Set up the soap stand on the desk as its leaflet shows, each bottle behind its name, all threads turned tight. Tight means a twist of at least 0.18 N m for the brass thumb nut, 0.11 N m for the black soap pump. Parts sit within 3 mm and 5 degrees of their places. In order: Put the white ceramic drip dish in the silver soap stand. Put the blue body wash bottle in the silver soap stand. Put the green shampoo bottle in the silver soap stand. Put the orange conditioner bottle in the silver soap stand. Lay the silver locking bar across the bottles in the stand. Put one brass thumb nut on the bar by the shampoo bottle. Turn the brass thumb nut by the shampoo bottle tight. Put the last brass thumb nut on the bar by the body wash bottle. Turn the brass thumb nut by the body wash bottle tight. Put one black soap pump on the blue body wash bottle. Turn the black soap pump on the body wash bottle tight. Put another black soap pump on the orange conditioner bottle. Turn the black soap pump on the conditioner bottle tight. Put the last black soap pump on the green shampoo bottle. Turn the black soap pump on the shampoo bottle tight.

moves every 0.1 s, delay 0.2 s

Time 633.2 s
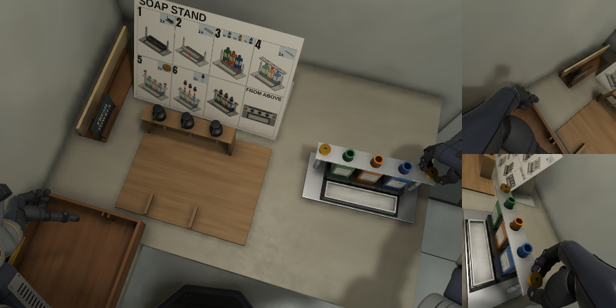C570 R614732322500600499449500586020t515530624i524565625m506565625r490540566l478539559e587687240 L406719299559575530576461447096t515512623i521394624m504394625r487393622l472396602e431720219

R498499499500525499500r500500497l501501497
R499499499500544499500m500496499r500500497e486527470
R499498499501550500500r500500497l500500498
R499499500501550500500t501511497i499494498m500495498r500500497l500500498
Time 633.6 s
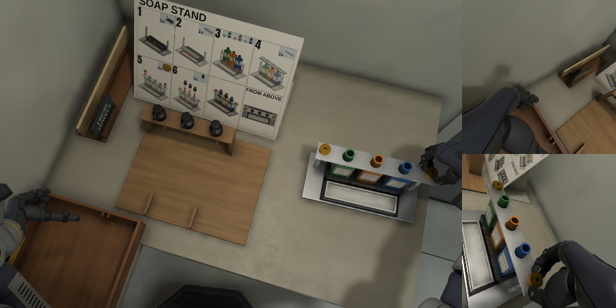C570 R614732322500600499473501596019t515530624i524565625m506564625r490540562l479540555e584694232 L407719299559575530576461447096t515512623i521394624m504394625r487393622l472396602e431720219

R499499500500550500500t502513497
R499498500500549500500r500501498l500501498
R499499500500551499500
R499499500500553499500i499495499r500501499e492501525
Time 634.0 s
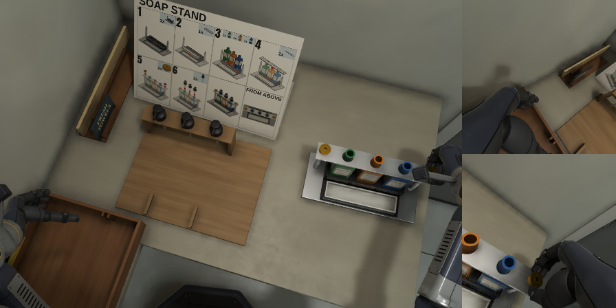C570 R614732322499600499547501588019t514530624i524564625m507564625r490540558l479540552e575703230 L406719299559575530576461448096t515512623i521394624m504394625r487393622l472396602e431720219

R500498500500554500500
R500499500499555500500r499501499l500501500
R500499500499555499500e498482547
R500499500499554499500t503512497
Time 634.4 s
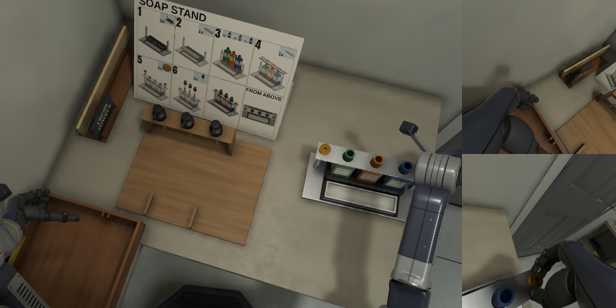C570 R614732322499600501596501527019t514530625i524564625m507564625r491541557l479541551e572702243 L406719299559575530576461447096t515512623i521394624m504394625r487393622l472396602e431720219

R500498499499538500500t502505499i500498500m500498500
Rt501500500i500501500m500501500r501500500l500499500
R500499499499487500500t501498500i500502500m500502500
R500499499499462500500t501497500i500503500m500503500
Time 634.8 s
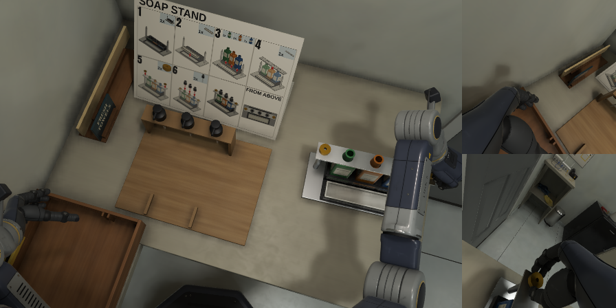C570 R614732323500600500593500464020t513530625i524564625m507565625r490542557l478542551e571696256 L406720299559575530576461447096t515512623i521394624m504394625r487393622l472396602e431720219

R500499498499449501500t501497500i500504500m500503500e507518457
R499500498500446501500i500502500m500502500
R499500498500446500500
R498500499500446500500t500499500r500499502l501500502e507503467
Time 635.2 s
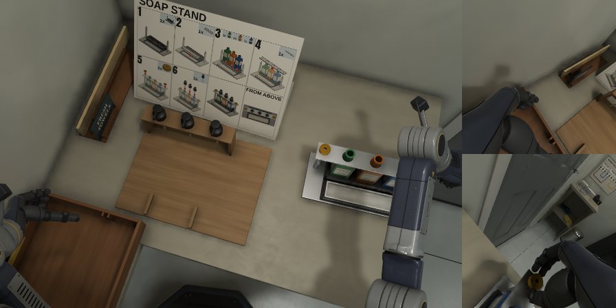C570 R614732323500600500598500521028t514525625i524568625m507568625r491542557l478541551e573703240 L406719299559575530576461447096t515512623i521394624m504394625r487393622l472396602e431720219

R498500499500447501500r499499504l500500502
R500499499500449501500t501500500l500499505
R500500499500450501500i500501500r500500506l500499503
R500499499501450501500
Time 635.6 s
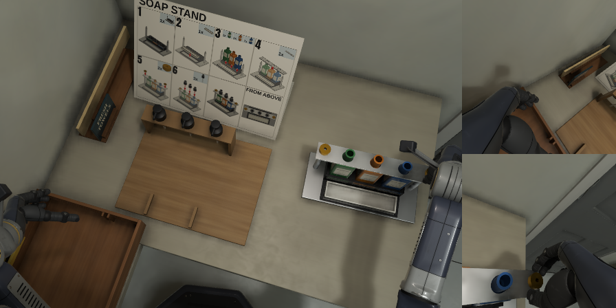C570 R613732322500600499552501585029t514525625i524568625m507568625r490540560l478541553e577702229 L406719299559575530576461447096t515512623i521394624m504394625r487393622l472396602e431720219

R500499499501449501500r500500504l500500502
R499499499500447501500
R499498500501455501500t500507500i500496500m500495500l501499503
R498497501501476501500
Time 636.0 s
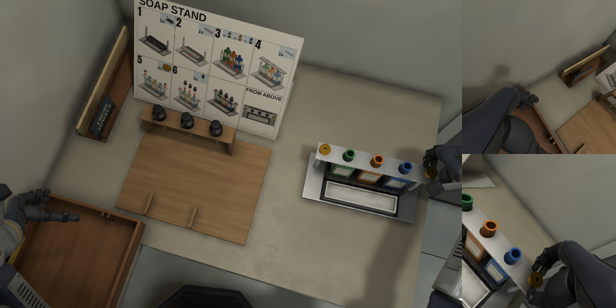C570 R614733322501600499478502598029t515525625i524569625m507568625r490540565l478540557e585692235 L406719299559575530576461447096t515512623i521394624m504394625r487393622l472396602e431720219

R498497499i500495500m500495500
Rt500501499i500495500m500497500
Rt501507498i499499500m500498499
R499499499t501512497i499497499m499495498r500500497l500501498
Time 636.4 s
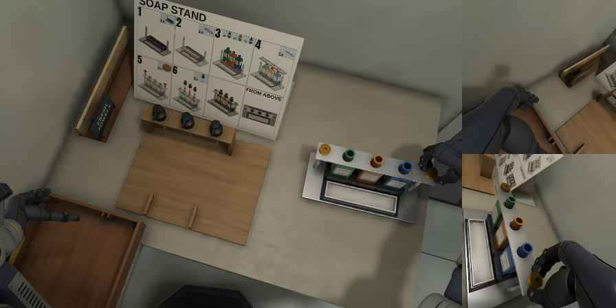C570 R614732323500600499449501586021t515529625i524565626m507565626r490540566l479539559e587687239 L407719299559575530576461447096t515512623i521394624m504394625r487393622l472396602e431720219

Rt501516496i499496498m499493497l501500497
R499499499500508500500t501514496i499495498r500500497l501500497e500504492
R499499499500528500500t501514496i499494498m500493497r500500497l501500498
R498499499500544499500r500500497l500500498
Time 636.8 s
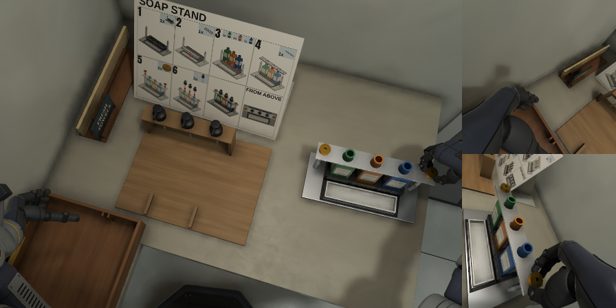C570 R614732322500600499450501587019t515531625i524565625m506564625r490540563l479539557e587688238 L406719299559575530576461447096t515512623i521394624m504394625r487393622l472396602e431720219

R498499500501549499500r500500497l500500498
R499499500501550500500
R499499500500550500500r500501497l500501498
R499499500500550500500e486511506
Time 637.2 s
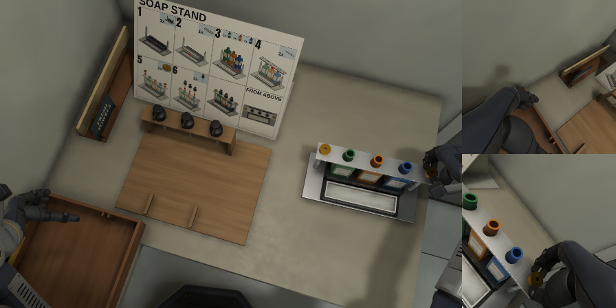C570 R614733322500600499513501599018t514531624i524565625m506564625r490540560l479539554e580700228 L406719298559575530576461447096t515512623i521394624m504394625r487393622l472396602e431720219

R499499500500551499500
R500499500500553499500t503514496r499501498l500501499
R500499500500554500500
R500499500499555500500e498487542
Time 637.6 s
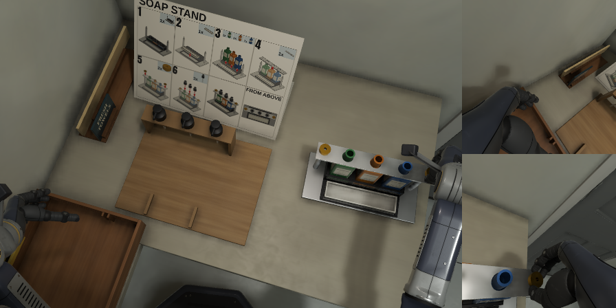C570 R613733322499600500578500562018t514531624i524564625m506564625r490541558l479540552e574704234 L406719299559575530576461447096t515512623i521394624m504394625r487393622l472396602e431720219

R501499500499555499500r500502499l500501499
R501499500499553499500t502512497i499495499m500494498r500501499
R500498499499536500500t501505499i500498500m500498500
R500498499499513500500t501500500i500501500m500501500r500499501l500499501
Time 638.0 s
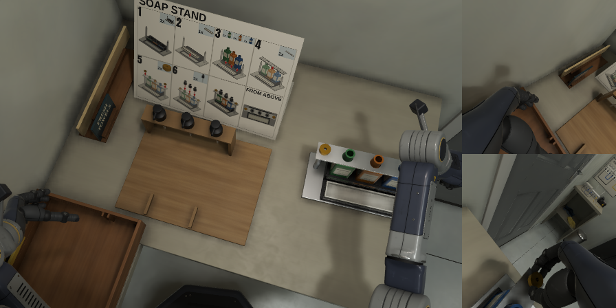C570 R614733323500600501599500484018t514530625i524564625m506563625r490543556l478541551e571697253 L406719299559575530576461447096t515512623i521394624m504394625r487393622l472396602e431720219

R500499499499485500500t501499500i500502500m500502500r500499501
R500499499499460500500t501498500i500504500m500503500e508515465
R500499498499448500500t501497500i500505500m500504500
R499500497499445500500i500501500m500503500
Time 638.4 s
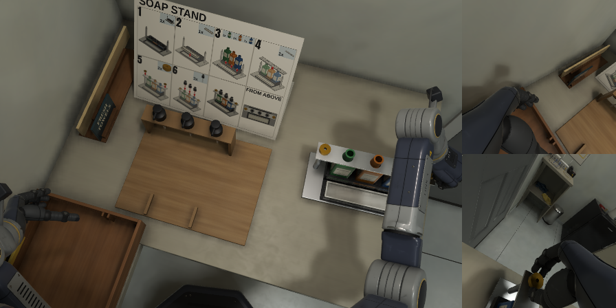C570 R614732323500600500598500482023t514528625i524565625m506566626r490542557l478541552e572699249 L406720299559575530576461447096t515512623i521394624m504394625r487393622l472396602e431720219

R499500498500445501500e505509461
R499500499500446501500t500499500i500499500r500499502l501500502
R499499499500447500500i500501500r500499504
R500499499501449500500l501499505
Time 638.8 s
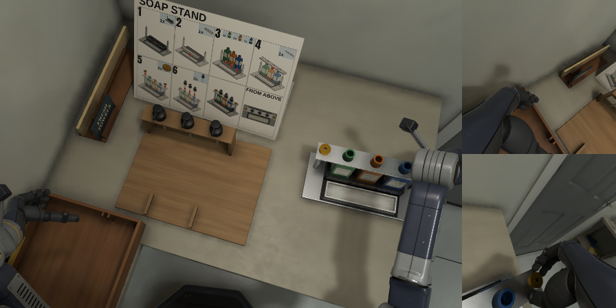C570 R614732322500600499580501560028t514525625i524567625m506569626r490542557l478541552e575703232 L406719298559575530576461447096t515512623i521394624m504394625r487393622l472396602e431720219

R500500499501450500500r500500506l500499503e519483493
R500499499500451501500t501500499
R501499498500450501500i499500500r500500504l500500502
R500499499500449501500
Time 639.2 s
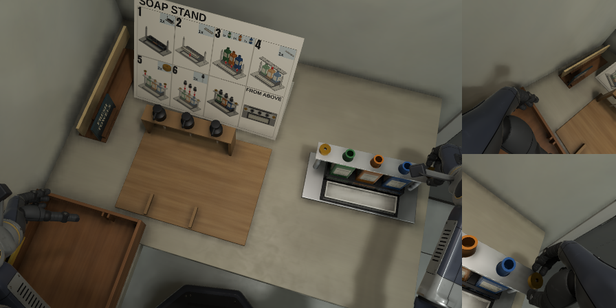C570 R613733322501600499515501599029t514525625i524569625m506569626r490540563l478540556e582697229 L406719299559575530576461447096t515512623i521394624m504394625r487393622l472396602e431720219

R499498500501456501500t500504500i500496500m501494499l501500503
R498497501501477501500
R498498500501494500500i500496500m500495500
R499498498t500499500i500496500m500497500
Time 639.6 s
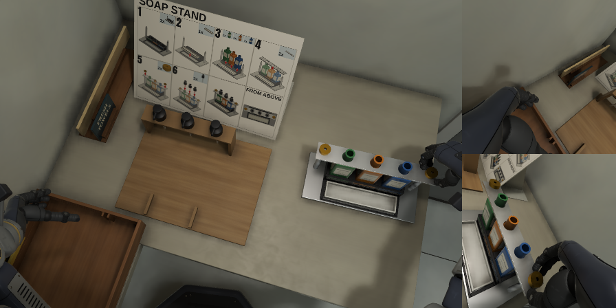C570 R614733323500600500450500587024t515527624i524567625m506566625r490540566l479539559e588687239 L407719299559575530576461447096t515512623i521394624m504394625r487393622l472396602e431720219

R499498498500500500500t501504499i499499499m500499499
Rt501508498i499497499m500497498r500500498l500500498
Rt501512497i499495498m500495497r500500497
R499499499500508500500l501500497
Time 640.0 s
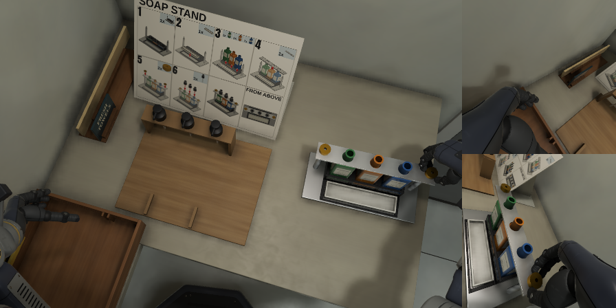C570 R614732323500600500448500586021t515528624i524565625m506564625r490540566l479539559e588687239 L406719299559575530576461447096t515512623i521394624m504394625r487393622l472396602e431720219

R499499499500528500500t501509498m500495499r500500497
R499499499500545499500t501507498i499497499m499497499r500500497l501501498
R499499499500550499500m499496499l500500498e478531479
R499499499501550500500t501508498i499495499r500500497l500500498
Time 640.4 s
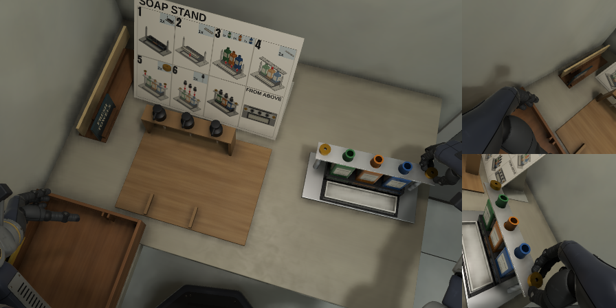C570 R614733322500600499475501597019t515529624i524564625m507564625r490540562l479540556e584694231 L406719299559575530576461447096t515512623i521394624m504394625r487393622l472396602e431720219

R499499499501549500500t501509498m500495498l500500498
R499499500500549500500t501510498i499494499r500501497l500501498
R499499500499551500500m500495498l500501498
R499499499499553500500t502511497r500501498l500501498
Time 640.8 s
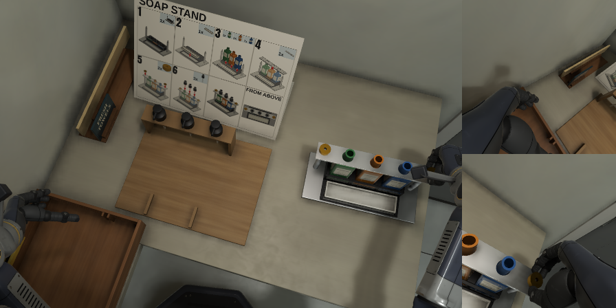C570 R614733322500600500548500588019t514530624i524564625m506563625r490540559l479540554e575704230 L406719299559575530576461447096t515512623i521394624m504394625r487393622l472396602e431720219

R499499499500554500500i499494498r500501498e495494533
R500499500500555499500
R500499499499555499500
R500499499499553500500t503510498i499496499m500496499r499501500
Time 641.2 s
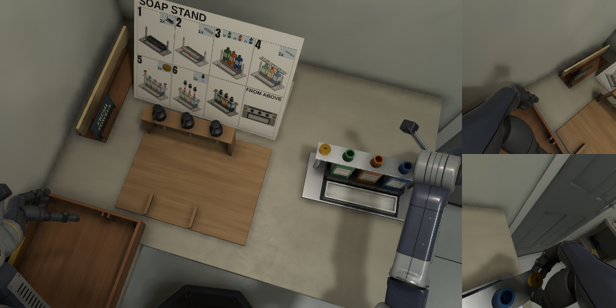C570 R614733322499600501597501526019t514529624i524564625m506563625r490542556l478541551e571702243 L406719299559575530576461447096t515512623i521394624m504394625r487393622l472396602e431720219

R499499499499536500500t501504499i500498500m500498500r500501500
Rt501500500i500501500m500501500r500499500
R500499499499485501500t500498500i500502500m500502500r500499500e506504488
R500499499499460501500t501497500i500503500m500503500
